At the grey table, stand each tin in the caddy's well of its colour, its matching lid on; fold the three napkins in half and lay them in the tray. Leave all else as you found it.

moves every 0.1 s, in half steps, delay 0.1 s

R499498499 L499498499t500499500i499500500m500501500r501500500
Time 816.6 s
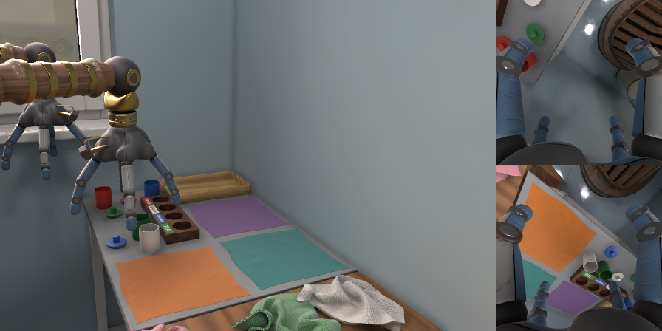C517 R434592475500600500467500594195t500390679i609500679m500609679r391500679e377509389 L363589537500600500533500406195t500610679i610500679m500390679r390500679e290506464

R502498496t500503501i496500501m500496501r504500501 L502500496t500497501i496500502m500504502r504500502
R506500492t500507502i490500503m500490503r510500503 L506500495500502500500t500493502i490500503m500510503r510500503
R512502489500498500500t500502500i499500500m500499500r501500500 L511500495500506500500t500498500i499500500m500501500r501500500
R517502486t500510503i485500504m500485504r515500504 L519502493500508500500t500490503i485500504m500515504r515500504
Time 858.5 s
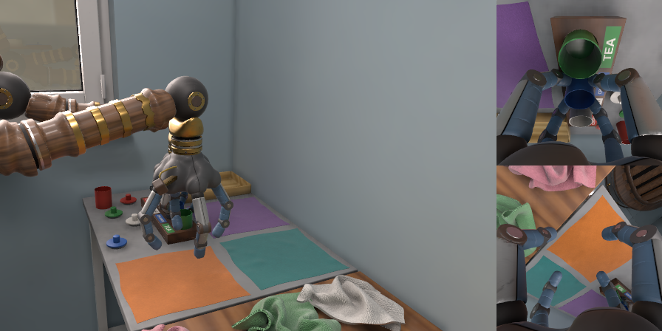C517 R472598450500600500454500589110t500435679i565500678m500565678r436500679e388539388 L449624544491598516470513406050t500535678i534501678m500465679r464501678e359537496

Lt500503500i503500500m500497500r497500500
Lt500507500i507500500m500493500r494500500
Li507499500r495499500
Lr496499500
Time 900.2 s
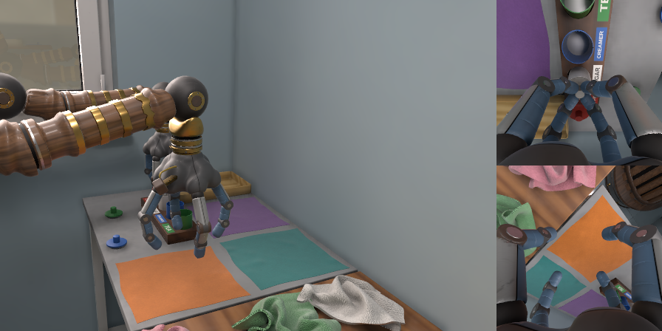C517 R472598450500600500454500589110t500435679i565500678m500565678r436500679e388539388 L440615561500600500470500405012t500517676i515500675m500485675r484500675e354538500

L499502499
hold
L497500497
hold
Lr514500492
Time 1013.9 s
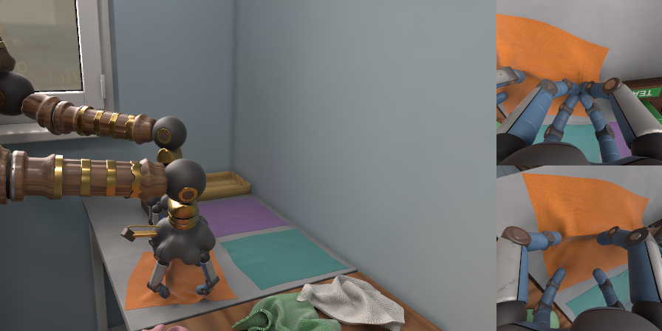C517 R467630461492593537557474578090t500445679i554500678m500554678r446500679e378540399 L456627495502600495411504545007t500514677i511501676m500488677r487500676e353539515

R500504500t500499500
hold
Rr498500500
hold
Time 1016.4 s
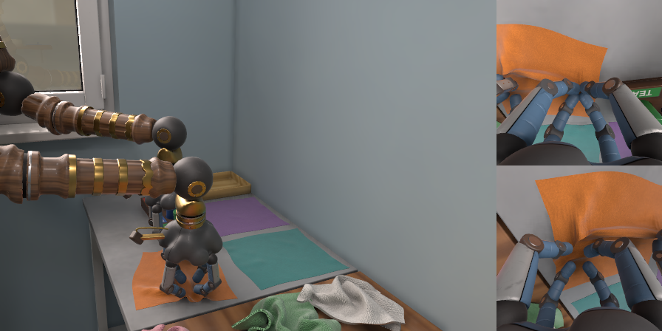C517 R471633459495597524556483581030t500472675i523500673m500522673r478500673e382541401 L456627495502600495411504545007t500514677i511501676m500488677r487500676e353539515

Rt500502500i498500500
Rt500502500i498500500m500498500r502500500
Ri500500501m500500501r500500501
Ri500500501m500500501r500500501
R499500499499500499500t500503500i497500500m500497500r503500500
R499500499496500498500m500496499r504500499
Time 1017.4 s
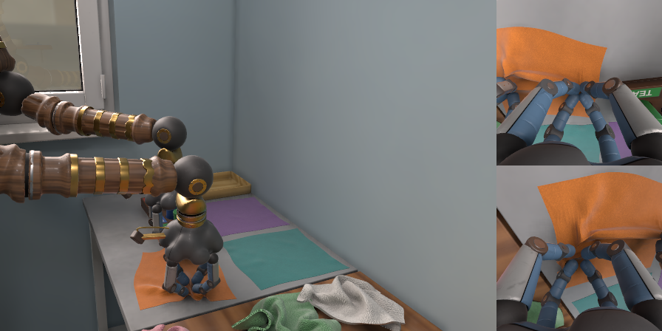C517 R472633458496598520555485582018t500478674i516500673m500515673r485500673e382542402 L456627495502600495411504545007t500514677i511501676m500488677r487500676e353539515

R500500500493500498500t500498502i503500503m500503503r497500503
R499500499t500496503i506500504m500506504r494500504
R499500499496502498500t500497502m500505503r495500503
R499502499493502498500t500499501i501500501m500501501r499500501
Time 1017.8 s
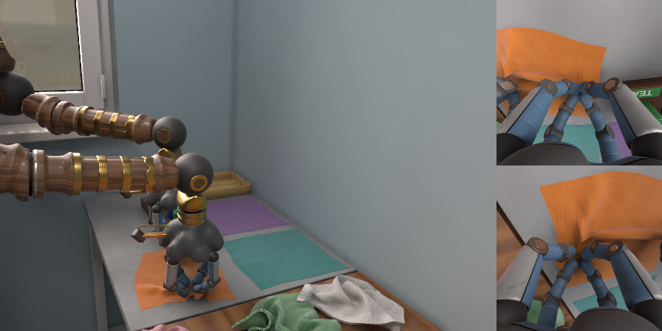C517 R472634458497599516555488582022t500477676i519500675m500518676r482500675e383542402 L456627495502600495411504545007t500514677i511501676m500488677r487500676e353539515

R499502499493500498500t500501500i498500499m500498499r502500499
R500502497496498498500t500501500i496500498m500496498r504500498
R500502497496500498500t500502500i495500498m500495498r505500498
R499502499494500497500t500502500i495500498m500495498r505500498
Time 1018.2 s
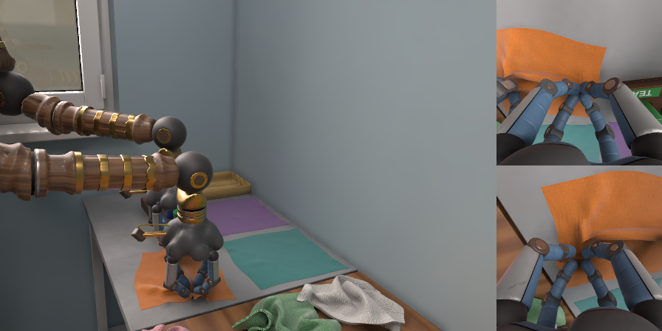C517 R473634458498599512555492583018t500479675i518500675m500517675r483500675e384542403 L456627495502600495411504545007t500514677i511501676m500488677r487500676e353539515

R500502500494500497500t500503499i494500497m500494497r505500497
R500502500496500498500t500503499r505500498
R500502500494500500500
R500502500494500500500i497500499
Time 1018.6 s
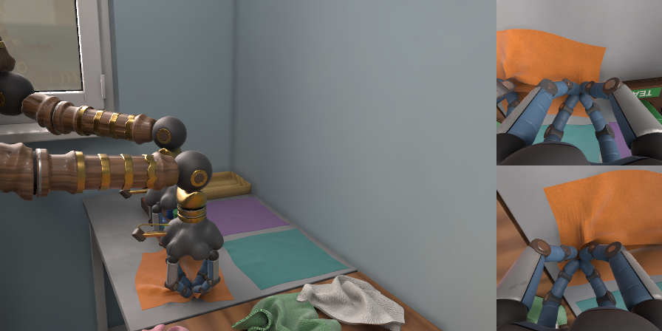C517 R473634457499600508556495583011t500482674i514500673m499513673r488500673e384542403 L456627495502600495411504545007t500514677i511501676m500488677r487500676e353539515

R500502500496500498500t500501500m501497499
Rt500501500
Ri496500499m501496499
Rt500502500r503500499
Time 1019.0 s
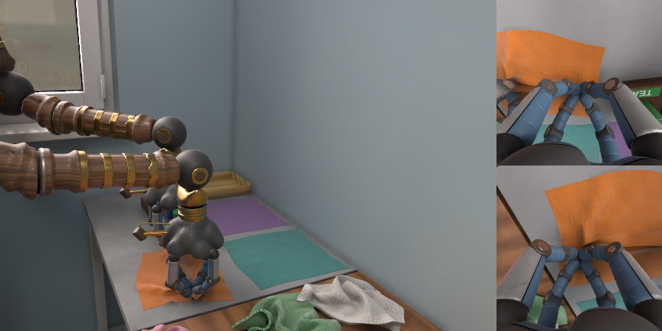C517 R473635457499600505556497583010t500483674i514499673m500512673r488500673e385542404 L456627495502600495411504545007t500514677i511501676m500488677r487500676e353539515

hold
Ri496501498m501496498r504500499
Rt500503499i495501498r505500498
Rm501495498
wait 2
Ri495501497
R499500501501498499500t500502499i496501498m501496498r504500498 L497496500t500499499i499499500m500501499r501500500
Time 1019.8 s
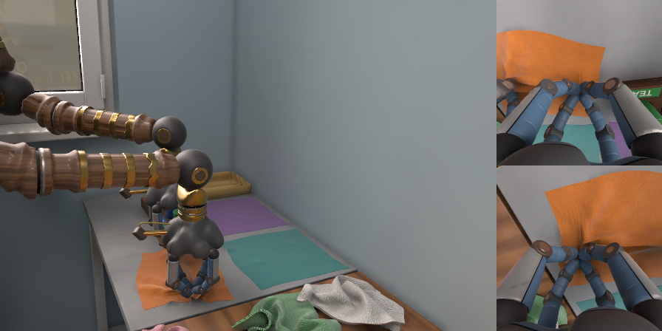C517 R473634457499600505556497583009t500483675i513499674m499512674r488500674e385542404 L456627495502600495411504545007t500514677i511501676m500488677r487500676e353539515

R499496501504498496500t500499501i502501501m501503501r498500501 L497492500500500497500t500502500i503499501m500498500r498500501
R500494503506500495500t500493503i510501504m501511504r489500504 L497492500t500506502i509500503m500492502r492500503
R498496504504500493500t500492504i513501505m501513505r487500505 L497496500500498494500t500507502i510500503m500491503r491500503
R497496503503498494500t500491503i512500504m500512504r487500504 L497498500499498493500t500507501i509500502m500492502r491500502
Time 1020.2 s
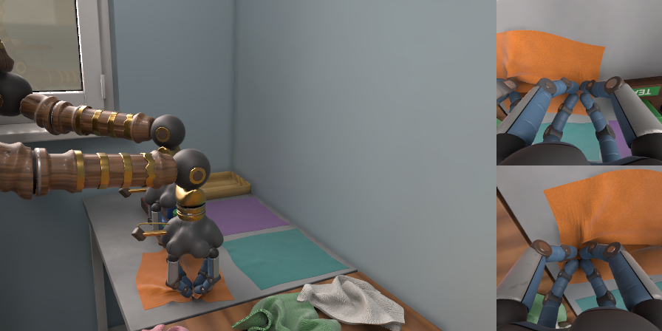C517 R473634458502600507555493583018t500480677i518500676m500518676r483500676e384542403 L456626495503600495411505545015t500518678i517500678m500483678r483500678e352539515

R496498501504498496500t500492503r493500502 L494498500499500493500m500495501
R499500501504500496500t500491501i505500500m500505500r495500500 L496498498499500493500t500504500i505500500m500496500r496500500
R500498503503500494500t500491502r497500500 L496500498499500493500t500503500m500496500r497500500
R497498503504500493500t500490502i504500500m500504500r496500500 L497498500499500493500t500504500i505500500m500495500r495500500
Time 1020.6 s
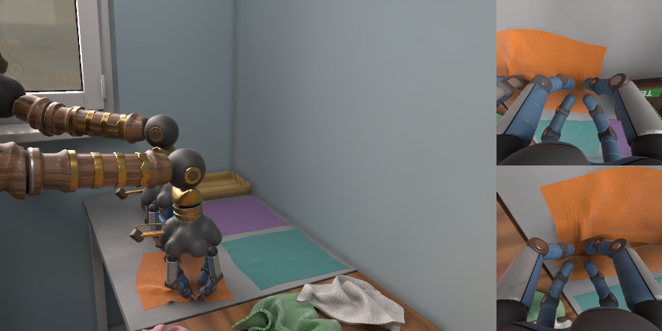C517 R474633458506599510554489583036t500472678i528500679m500528679r472500679e381541401 L455626495509599494411511544030t500525679i525500679m500476679r476500679e347540514

R497498503506500495500t500492502 L496498498499500493500t500503500
R496500501504500496500t500491502i503500500m500504500r497500500 L494500497499500493500t500504500i505500500m500496500r495500500
R497500503504500496500t500492502 L494500497499500493500i503500500m500497500r497500500
R497498503504498493500t500490502i503500500m500503500r497500500 L494498497499500493500t500504500i504500500m500496500r496500500
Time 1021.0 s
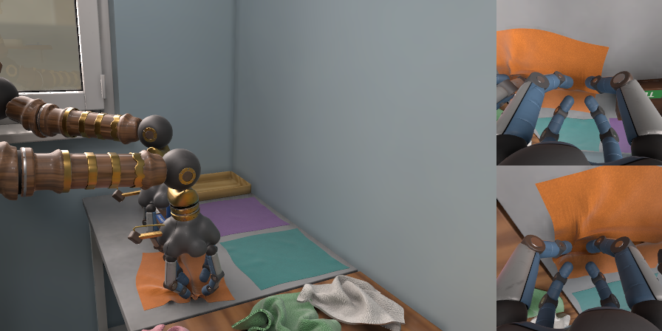C517 R474633459509599514553484583044t500468678i531500679m500532679r469500679e379541399 L455626495515599493412516544039t500529679i530500679m500471679r470500679e343541513

R497498503504498493500 L493500496500500494500
R499500501504500496500t500490502i504500500m500503500r496500500 L493498496499500493500t500504500i504500500m500496500r496500500
R497500500504500496500 L496498496499500493500
R496498501506500495500t500490503i504500500m500504500r496500500 L493500496499500493500t500504500i504500500m500495500r496500500
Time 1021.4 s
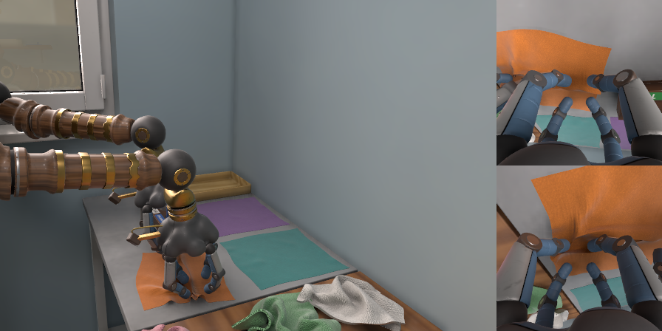C517 R475632460513598517552479583052t500463678i535500679m500535679r465500679e378540397 L454626494519598492413521544047t500534679i533500678m500467679r467500679e338542512

R496498501504500496500 L493500496499500493500
R497500503503500494500t500490502i503500500m500504500r497500500 L493498496499500493500t500504500i504500500m500496500r496500500
R499500501504498493500t500491502 L493498496499500493500m500497500
R499500501506498495500t500491502i503500500m500503500r497500500 L493500496500498492500t500504500i505500500m500496500r495500500
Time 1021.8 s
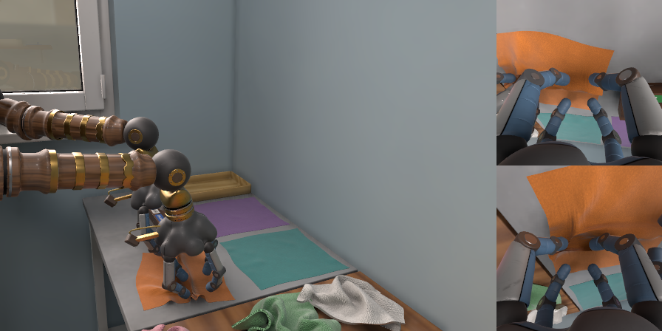C517 R475631461517597520550474582061t500458679i538500679m500539679r462500679e376539395 L453626492524597491414526544056t500538679i537500678m500462679r463500679e334543511

R497500500504500496500t500492502 L493500496
R497502500503500494500 L495500494499500496500
Rt500494502 Lr499500500
Rt500495502 L497498500
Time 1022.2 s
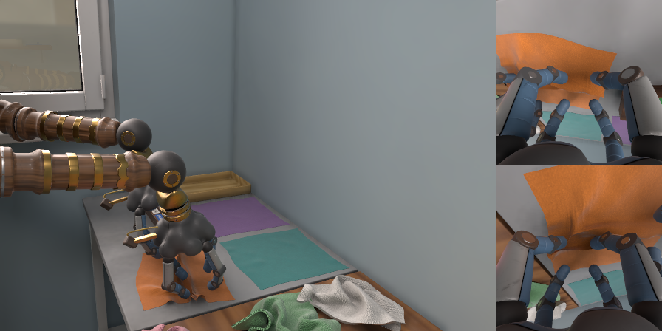C517 R475631461519596522550472582064t500456679i540500679m500540679r460500679e374539394 L453626492528596491415529543061t500540679i541500679m500459679r459500679e331543510

hold
Rt500496502
Rt500496502 L497504500
Rt500497502 L497510500
L497514500
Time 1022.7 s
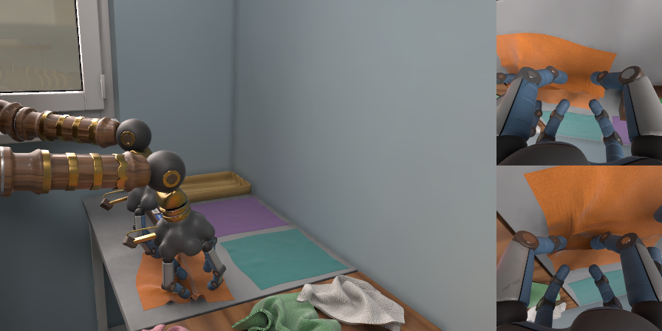C517 R475631461519596521550472582064t500457679i540500679m500540679r460500679e374539394 L453627492528596491415529543061t500540679i541500679m500459679r459500679e331543510

L497514500
Rt500497501 L496514498
L496512498
Rt500498501 L497508500
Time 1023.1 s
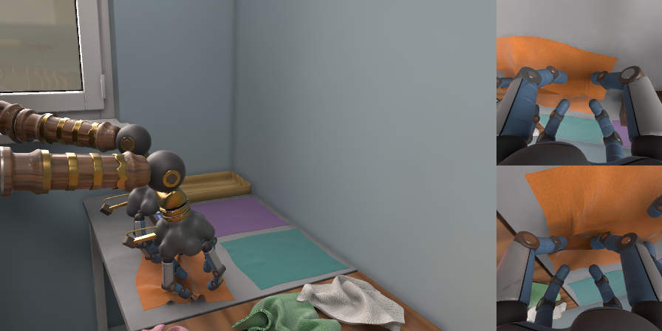C517 R475631461519596521550472582063t500458679i540500679m500540679r460500679e374539394 L452630491528596491415529543061t500540679i541500679m500459679r459500679e331543510

L499504501
L497502500
Rt500498501 L493502498t500501501
L490502495t500502501
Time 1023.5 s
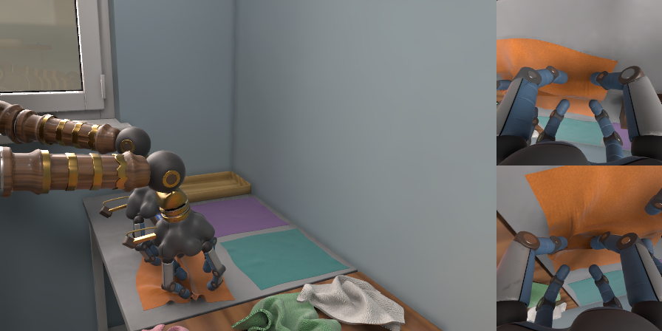C517 R475631461519596521550472582063t500458679i540500679m500540679r460500679e374539394 L452631492528596491415529543060t500539678i541500679m500459679r459500679e331543510

Rt500499501 L486502494
R499502501 L482500492
R496502501 L479500492t500504502
R492502500 L479502492t500504502
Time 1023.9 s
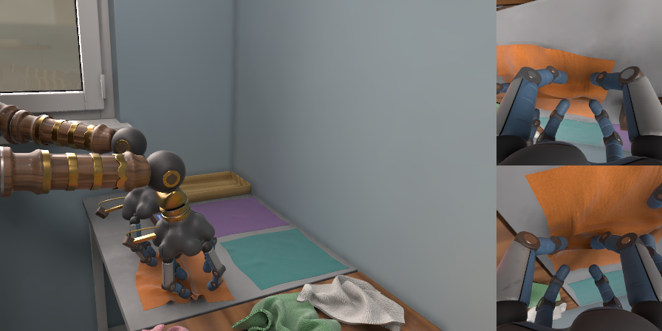C517 R474631461519596521550472582062t500459679i540500679m500540679r460500679e374539394 L449631490528596491415529544060t500539678i541500679m500459679r459500679e328544509

R487504498 L479502492
R483502497 L479502492t500505502
R480502494t500497501 L479502492t500506501
R480502494 L478502491
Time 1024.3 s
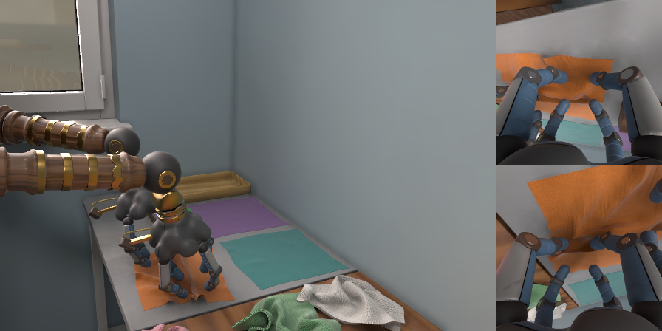C517 R472631460520596522549471582060t500461679i540500679m500540679r460500679e372538392 L446631489528596491415529544060t500539678i541500679m500459679r459500679e325544508

R480502494t500496501 L478502491t500506502
R480502494t500495501 L480502491
R480502494 L480504491t500505502
R480502494 L479504492
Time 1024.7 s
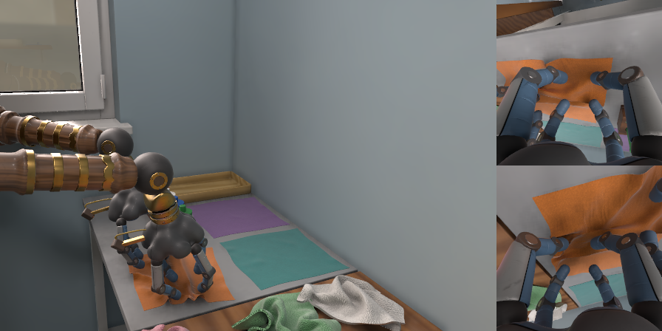C517 R469631459520596522549471582060t500461678i540500679m500540679r460500679e370536390 L442631487528596491415529544061t500540679i541500679m500459679r459500679e321544507

R480500494t500495502 L478504491t500506502
R482500492t500494502 L478504491
R482502492 L478504491
R480502494 L479504492t500507502
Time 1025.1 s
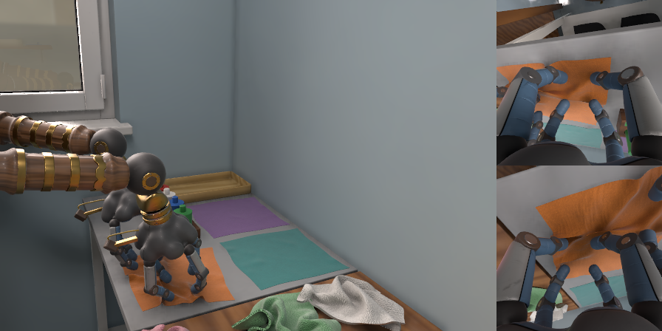C517 R465631458520596522549471582061t500460679i540500679m500540679r460500679e367535388 L439631485528596491415529544061t500540679i541500679m500459679r459500679e318544506

R480502494 L479504492
R482502495 L478504491
R482502495 L478504491
R485502495 L482504492t500507502
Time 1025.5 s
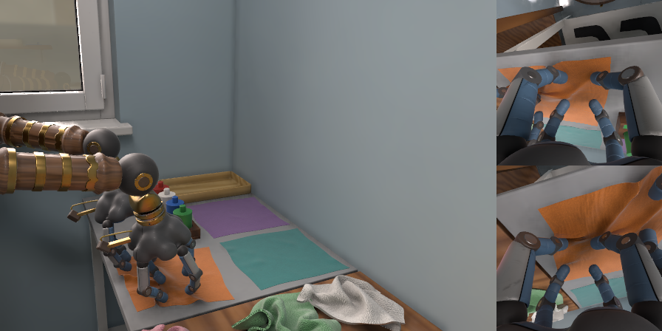C517 R462631456520596522549471582061t500460679i540500679m500540679r460500679e365534386 L435631484528596491415529544061t500540679i541500679m500459679r459500679e315544505

R487502495 L486504494
Rt500494502
L493504498
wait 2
L494496500t500508503
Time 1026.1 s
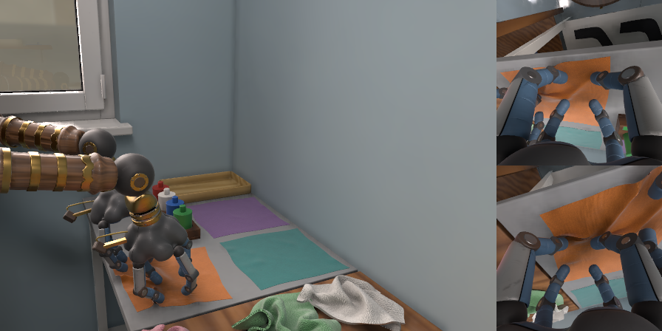C517 R461631456520596522549471582061t500460679i540500679m500540679r460500679e364534386 L434631483528596491415529544061t500540678i541500679m500459679r459500679e314544505

L497490500
L503488503
L507488504497500503500t500502500
L511492506496500507500t500496498
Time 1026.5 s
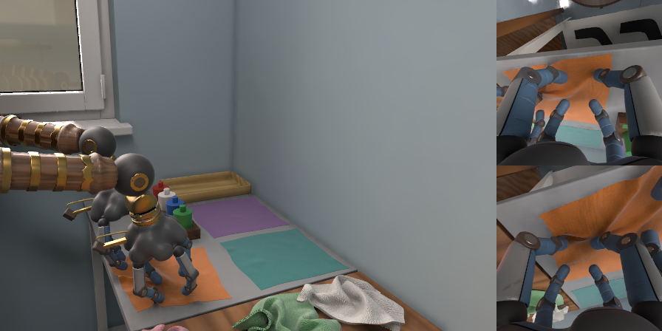C517 R461631456520596522549471582061t500460679i540500679m500540679r460500679e364534386 L434629483527596491415529543068t500548681i541500679m500459679r459500679e314544505

Rt500494502 L514498509494502508500t500494498
L515500510494502508500t500494498
L520498509493500510500t500497499
L520500509493500510500
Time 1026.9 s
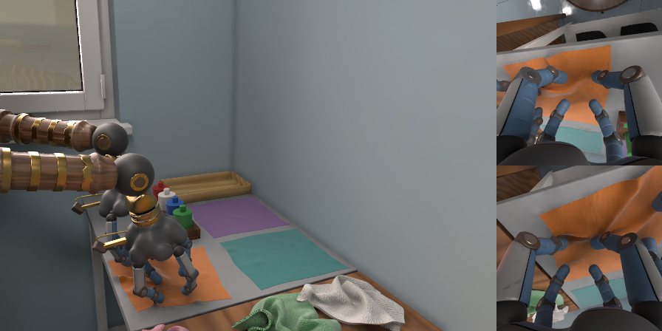C517 R461631456520596522549471582061t500460679i540500679m500540679r460500679e364534386 L438629485521597487413525543062t500542679i541500679m500459679r459500679e322544508

L524500511493502510500
R496504498500500503500 L525500512493502510500
R496504498501498507500 L526500514494500508500
R497504500501496510500t500493502 L526504514494500508500
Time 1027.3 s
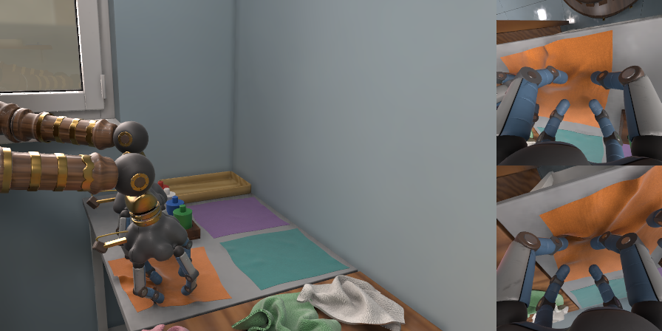C517 R461631456518596522550472582061t500460679i540500679m500540679r460500679e365534386 L443629487514597481412521542062t500541679i541500679m500459679r459500679e333543511

R497504500500496511500 L527504511494502508500
R499504499501496513500 L520502509496502507500
R500504500502496514500 L511500506497500503500
R500506500501496516500 L506504503
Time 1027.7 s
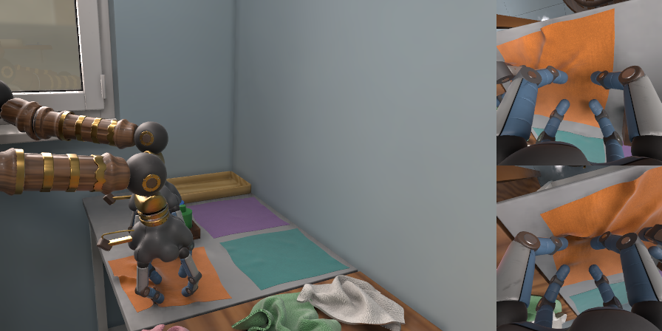C517 R461631456509597523549476584061t500459679i540500679m500540679r460500679e370536388 L449630490508597477411517542062t500541679i541500679m500459679r459500679e341542514

R497506500500494514500 L500508503
R499506501501494513500t500494502 L497508500
R497506500501496513500 L497506500
R497506500501496510500 L497504500
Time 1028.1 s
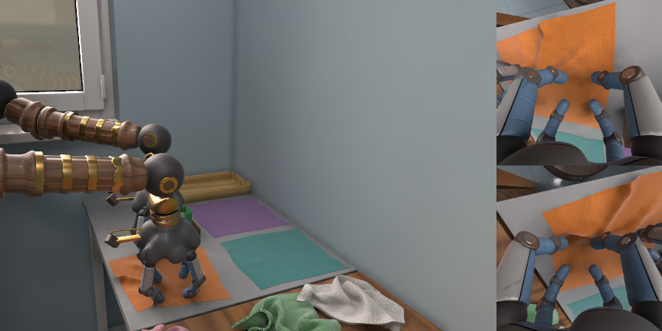C517 R462632456498597523548481586062t500459679i540500679m500540679r460500679e375538392 L449632490508597477411517542062t500541679i541500679m500459679r459500679e342541514

R497504500501498507500 L497506500
hold
Rt500495502 Lt500500501
hold
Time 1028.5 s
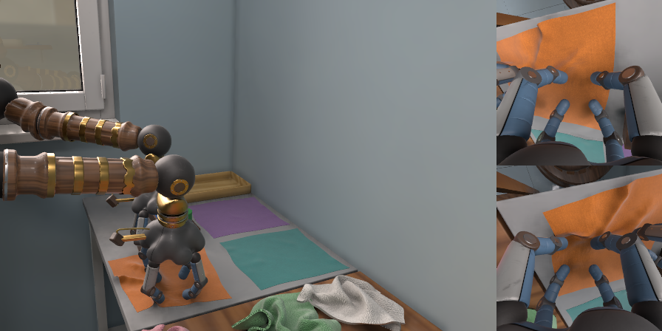C517 R462632456493597523548483586062t500459679i540500679m500540679r460500679e377539394 L449632490508597477411517542061t500541678i541500679m500459679r459500679e342541514

hold
R497504500500500500500t500499500i498500499m500497499r502500499 L499506501i499500500m500501500r501501500
R499506499499500499500t500505498i492500497m500491497r508500497 L500506503501500499500t500496499i493500498m500507498r507501498
R501506499499500499500t500509497i487500495m500486495r513500495 L501506504503500500500t500492498i488500496m500513496r512501496
R504504499499500499500t500509497i487500495m500487495r513500495 L501506504t500490497i486500495m500515495r514500495
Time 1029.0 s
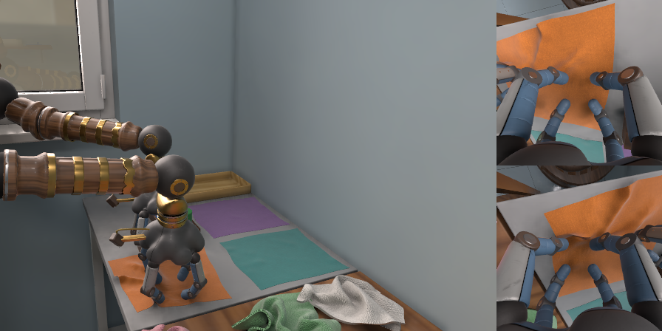C517 R462633456493597522548484586049t500464677i533500676m500533676r467500676e377539394 L449632490507598479410515542051t500537678i535500677m500466677r465500677e344541514

R504502502499500499500i491500497r509500497 L503504503501502499500t500492497i489500496m500511496r511500496
R501500499497500497500t500501500i498500500m500498500r502500500 L501502504t500497499i496500499m500504499r504500499
R500500497496500498500t500503500i497500500m500497500r503500500 L498500504503500500500t500497500i497500500m500503500r503500500
Rt500497504i506500505m500506505r494500505 L498500504t500500501i501500501m500500501r500500501
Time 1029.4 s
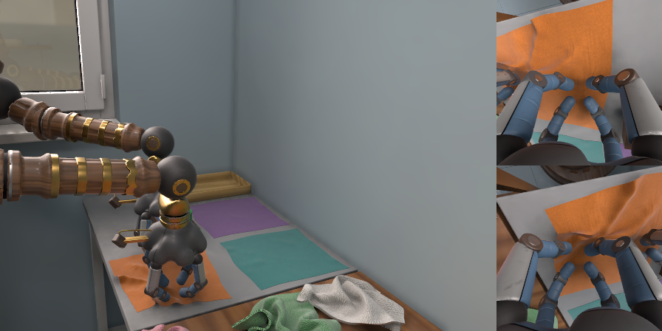C517 R463633456494598519547486587036t500470675i526500674m500525674r474500674e378539394 L450633491506598480411514543034t500529675i526500674m500475674r474500674e344541514

R500500500499500499500t500497504i505500505m500505505r495500505 L500500503503500500500t500497500i497500500m500503500r503500500
R501500499496500498500t500499503i503500504m500503504r497500504 L500500503504500499500t500499500i499500500m500501500r501500500
R503502497t500501502i499500501 L500502503503500500500t500497499i496500499m500504499r504500499
R503504497499500499500t500500501i497500499m500496499r502500500 L501502504504500502500t500499500i499500500m500501500r501500500
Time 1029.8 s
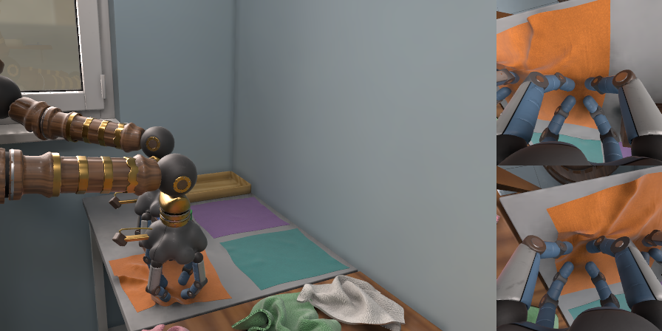C517 R463633455494598517548488587038t500471678i530500679m500529679r472500678e378540395 L450633492506598482411513543029t500526675i524500674m500477674r477500674e345541515

R504506499497500497500t500504499i490500496m500490496r508500497 Lt500498500i496500499m500503499r504500499
R504506499t500507497i485500494m500485493r513499494 L500500503503500500500t500497500i496500499m500504499r504500499
R503504500499500499500t500507497i487500494m500487494r512499494 Li496500499r504500499
Rt500505498 Lt500497499i497500499m500504499r503500499
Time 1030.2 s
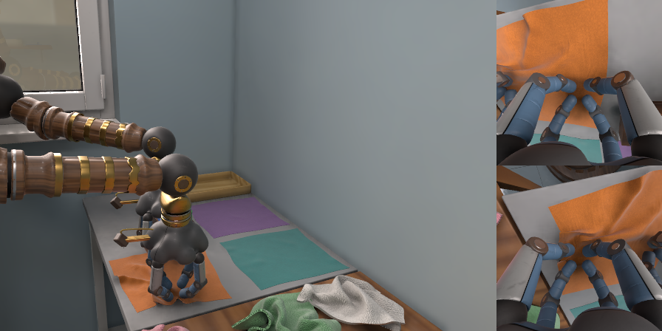C517 R464634455495599515548489587018t500478675i517500673m500516673r483500673e379540395 L451634493505599485410511543022t500523675i520500673m500481673r481500673e346540515

Rt500503499i497500499r504500499 Lt500497499i497500499m500503499r503500499
Rt500500501i500500501m500500501r500500501 Li497500500
Rt500497502i505500503m500505503r495500503 Lt500498500m500502500r502500500
Rt500496503i506500504m500506504r493500504 Lt500508504i512500506m500489506r488500506
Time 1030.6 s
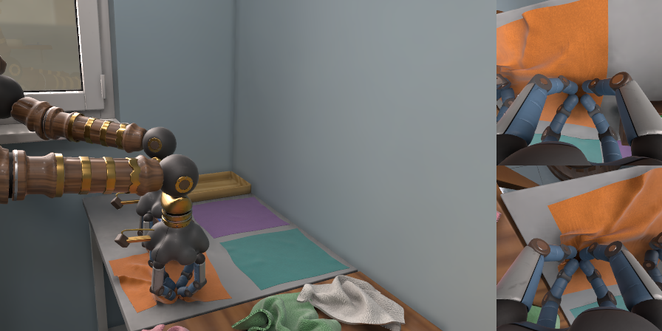C517 R464634455495599515548489587015t500480675i515500673m500515673r485500673e379540395 L451634493505599485410511543016t500520674i517500673m500484672r484500672e346541515

Ri506500504m500506504r494500504 Lt500505503i507500504m500494504r493500504
Rt500497502 L497500500t500505504i508500505m500491505r492500505
Ri501500501m500501501r499500501 Lt500503502i499500501m500500501r500500501
Lt500499500i493500497m500507497r506500498
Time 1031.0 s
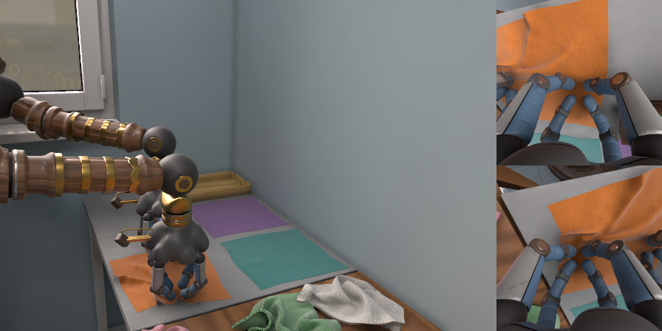C517 R464634455496599515548489587021t500479676i521500677m500520677r479500677e379540395 L451633493505599485410512543027t500523676i525500678m500476678r476500677e346540515

Ri501500501m500501501r499500501 Lt500495498i487500494m500513494r511500495
Rt500496502 Lt500497499i492500496m500509496r508500497
R499500499t500499501i497500499m500497499r502500499 L497500500t500506504i508500504m500491504r492500504
R500502497497500500500t500503499i492500496m500492496r507501497 L497496500t500509505
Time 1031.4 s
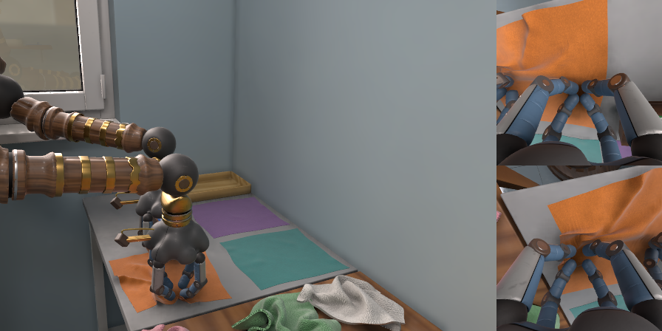C517 R465634455496599515548489587022t500479676i521500678m500520678r480500677e379540395 L451634493505599485410511543016t500520675i517500674m500484674r483500675e346541515

R502502496496500498500t500505498i488500494m500488494r511500495 L497494500t500512505i511500504m500487504r489500504
R503502497496500498500t500505498 L496492501t500511504
R501502499496500498500r506500497 L496490501t500511503i504500501m500496501r495500501
R501500499494500497500t500499501i501501501m500500501r500500501 L497490500t500507501r497500500
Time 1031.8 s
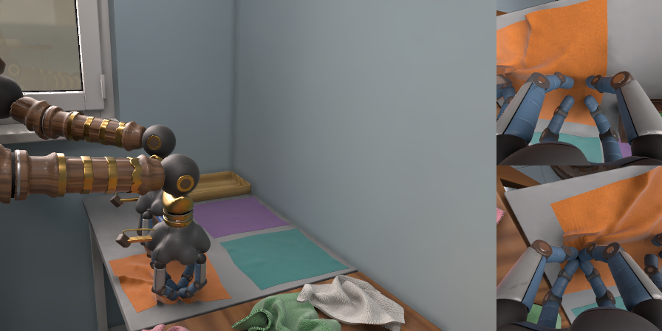C517 R465634454496599512548491587008t500484674i512499673m500511673r488500673e380540396 L451632493505599485411511543041t500533681i528500679m500472679r472500679e345541514

R503500497494500497500t500498502i502501502m500502502r498500502 L497488500t500503499i505500500m500495500r495500500
R503500497496500498500t500497502i503501502m500503502r497500502 L497488500497500500500t500499498
R503502494496500498500t500498502m500501501r499500501 L499488499t500500499i505500500m500495500r495500500
R503502494496500498500t500499501i499500500m500499500r501500500 L499488499496500498500t500501499i505500500m500495500r495500500
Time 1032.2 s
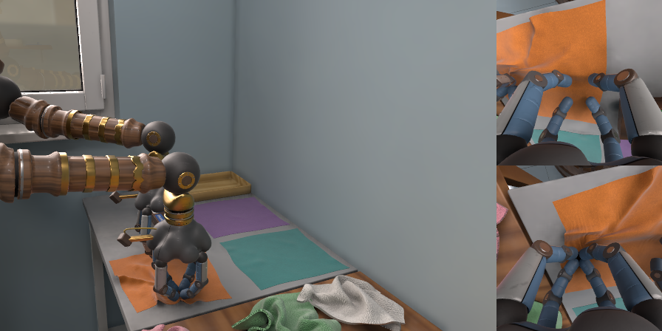C517 R466634453497600508548494588010t500484675i514500675m500514675r486500675e380540397 L450630493505599484410512543048t500535679i533500679m500467679r467500679e345541514

R504502496496500498500t500500501i497500499m500497499r503500499 L497490497t500504500i506500500m500495500r495500500
R504502496494500497500t500501500i495500498m500495498r505500498 L497490494496500498500t500505500i506500500m500494500r495500500
Rt500502500i494500497m500494497r506500497 L497488494r496500500
R501502499t500503499i493500496m500493496r507499496 L497490494499500499500t500505500i505500500m500494500r494500500
